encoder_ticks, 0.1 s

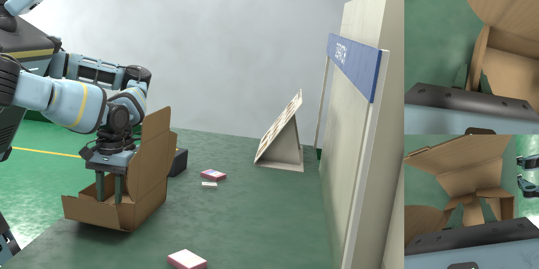R joints 125 31 -113 100 -87 70 -19, 505 -146 81, 4 1 -100, -100 7 -4, 38. L joints 107 28 -105 111 45 -73 93, 514 86 29, 50 -3 -87, -4 -100 1, 22. Torso joints 417. Base. Camera 961 -1236 552, -20 95 -24, 97 23 9
3471,2405,760,3191,1060,2841,1835,38,3266,2369,848,3314,2556,1215,3103,22,417,0,0,2048

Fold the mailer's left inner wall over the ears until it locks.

3454,2398,757,3166,1079,2845,1811,38,3248,2365,837,3290,2543,1222,3099,21,416,0,0,2048
